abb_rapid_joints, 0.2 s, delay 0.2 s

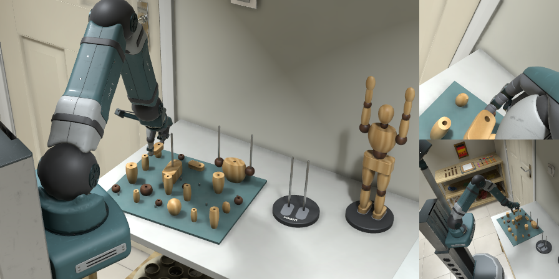R joints -38 47 109 -14 15, 498 374 102, -7 15 -99, 90 44 1, 30, tips 15 16 124, 15 76 126, 6 44 65. Torso joints 626. Camera -395 -1052 1194, 51 67 -54, 80 -60 0
MoveAbsJ [-38.1,47.2,108.8,-14.2,14.9], vmax, fine, tool0;
g_MoveTo 29.5;
Set_thumb [15.0,15.5,124.1];
Set_index [15.0,76.5,125.8];
Set_middle [6.2,43.6,65.0];
Set_torso [625.9];

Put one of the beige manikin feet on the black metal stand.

MoveAbsJ [-34.8,33.3,112.5,-3.9,14.8], vmax, fine, tool0;
g_MoveTo 14.6;
Set_thumb [15.2,22.0,123.4];
Set_index [15.7,69.7,125.1];
Set_middle [6.1,43.7,64.9];
